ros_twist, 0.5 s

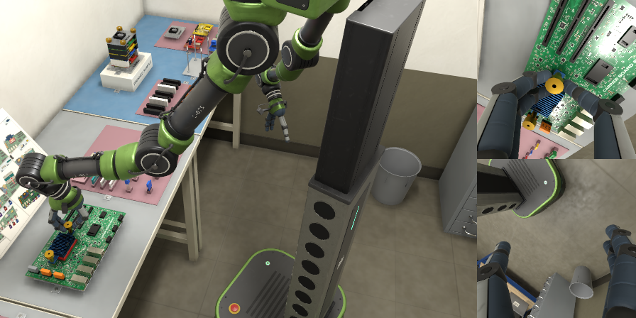R 293 -377 800, -26 18 -95, 83 -46 -31, 126, tips 0 -75 146, 12 74 147, -12 74 147. L 514 490 939, 12 12 -99, -71 -68 -17, 12, tips 0 15 144, 12 -15 146, -12 -13 146. Base. Camera -331 883 2000, 39 -60 -70, -83 -56 2

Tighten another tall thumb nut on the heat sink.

right_twist: {linear: {x: 0.000, y: 0.000, z: 0.000}, angular: {x: 0.00, y: 0.00, z: 0.00}}
right_gripper: {position: 0.126}
right_thumb: {thumb_x: 0.000, thumb_y: 0.000, thumb_z: 0.000}
right_index: {index_x: 0.000, index_y: 0.000, index_z: 0.000}
right_middle: {middle_x: 0.000, middle_y: 0.000, middle_z: 0.000}
left_twist: {linear: {x: -0.002, y: 0.006, z: 0.000}, angular: {x: 0.00, y: -0.01, z: -2.07}}
left_gripper: {position: 0.000}
left_thumb: {thumb_x: 0.000, thumb_y: 0.000, thumb_z: 0.000}
left_index: {index_x: 0.000, index_y: 0.000, index_z: 0.000}
left_middle: {middle_x: 0.000, middle_y: 0.000, middle_z: 0.000}
cmd_vel: {linear: {x: 0.000, y: 0.000}, angular: {z: 0.000}}
